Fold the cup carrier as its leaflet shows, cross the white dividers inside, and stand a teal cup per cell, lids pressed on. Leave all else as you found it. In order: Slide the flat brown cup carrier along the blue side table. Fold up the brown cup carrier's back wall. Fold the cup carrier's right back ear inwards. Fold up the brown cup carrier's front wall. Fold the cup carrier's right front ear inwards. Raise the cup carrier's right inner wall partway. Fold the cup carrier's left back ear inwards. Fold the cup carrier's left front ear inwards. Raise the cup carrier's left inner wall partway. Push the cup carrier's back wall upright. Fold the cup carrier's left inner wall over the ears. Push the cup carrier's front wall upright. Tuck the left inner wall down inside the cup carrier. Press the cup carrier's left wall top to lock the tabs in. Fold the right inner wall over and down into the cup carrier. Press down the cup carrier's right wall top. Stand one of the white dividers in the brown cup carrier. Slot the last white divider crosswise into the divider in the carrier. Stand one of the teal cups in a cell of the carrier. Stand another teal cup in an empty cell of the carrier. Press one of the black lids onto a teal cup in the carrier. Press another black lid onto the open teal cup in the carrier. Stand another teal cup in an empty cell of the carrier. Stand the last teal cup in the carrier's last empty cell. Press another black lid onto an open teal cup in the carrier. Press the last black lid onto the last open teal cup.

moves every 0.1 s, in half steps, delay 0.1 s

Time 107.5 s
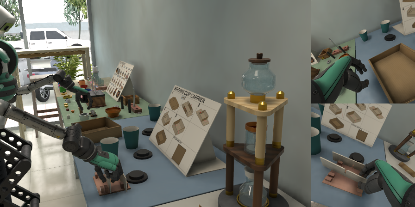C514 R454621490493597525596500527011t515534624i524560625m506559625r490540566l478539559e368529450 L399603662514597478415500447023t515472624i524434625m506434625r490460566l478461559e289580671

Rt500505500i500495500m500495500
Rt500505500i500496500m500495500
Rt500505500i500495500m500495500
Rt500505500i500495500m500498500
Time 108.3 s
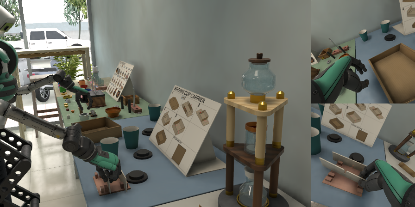C514 R454621490493597525596500527000t515539625i524554625m507554625r490540565l478539559e368529450 L399603662514597478415500447023t515472624i524434625m506434625r490460566l478461559e289580671

Ri499497499r500500497l501501497
Rt501509497r500500497
Ri499495498r500500497l501500498
Rr500500497l500500498
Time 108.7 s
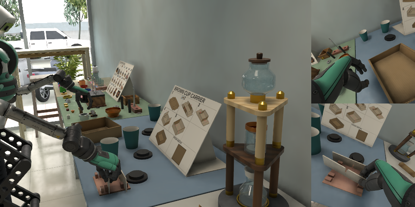C514 R454621490493597525596500527000t515540624i523555626m507554625r490540561l479540556e368529450 L399603662514597478415500447023t515472624i524434625m506434625r490460566l478461559e289580671

hold
Rr500500497l500500498
R500476500
R500436500i500496499m499495498r500501498l500501498
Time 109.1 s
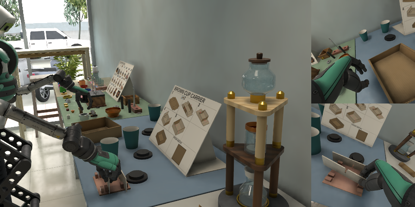C514 R454620490493597525596500527000t515540624i523554625m507554625r490540558l479540553e367528450 L399603662514597478415500447023t515472624i524434625m506434625r490460566l478461559e289580671

R500404500
R500392502
R496404520r499501499l500501498
R488430551502496502500
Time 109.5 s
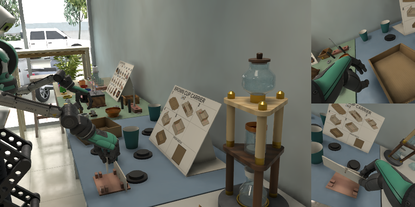C514 R454599492493597525596500527000t515540624i524555625m506554625r490541557l478541552e359524448 L399603662514597478415500447023t515472624i524434625m506434625r490460566l478461559e289580671

R483460580502494502500e500502500
R478484598500494500500r500501499e514508503
R477496606500492500500
R476498611502492500500
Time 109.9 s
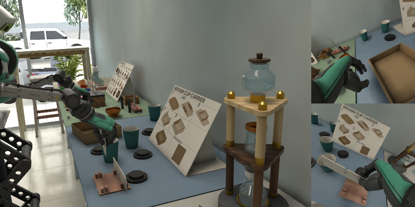C514 R450593511492597524595500532000t515540624i524555625m506554625r490542556l478542551e361525448 L399602662514597478415500447023t515472624i524434625m506434625r490460566l478461559e289580671

R473502609502494502500
R475500609500494500500
R475500609500492500500
R475500609500492500500
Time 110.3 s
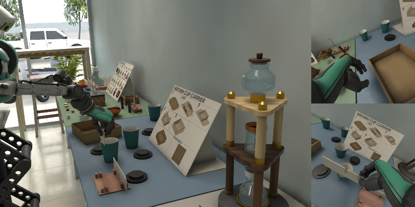C514 R444593535491597524593500537000t515540624i524555625m506554625r490542556l478542551e372528451 L399603662514597478415500447023t515472624i524434625m506434625r490460566l478461559e289580671

R475500609500494500500
R475498609502494500500
R475498607502494500500
R473500607500494500500e573522560
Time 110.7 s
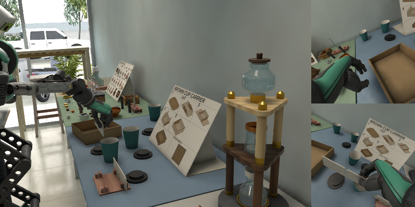C514 R439593559489596524591500541000t515540624i524555625m506554625r490542556l478542551e387534460 L399603662514597478415500447023t515472624i524434625m506434625r490460566l478461559e289580671

R473500609500494500500
R475498609500492500500
R475500607500492500500
R475500607500494500500
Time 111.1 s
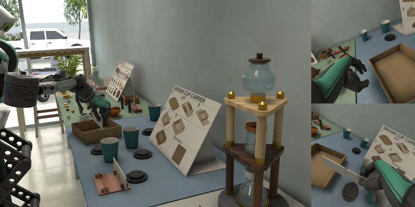C514 R434593583488597523589500546000t515540624i524555625m506553625r490542556l478542551e402539476 L399603662514597478415500447023t515472624i524434625m506434625r490460566l478461559e289580671

R475500607500494500500e552518594
R475498609502494500500e545514596
R475500607502494498500e535518599
R475506605500494500500e527516600
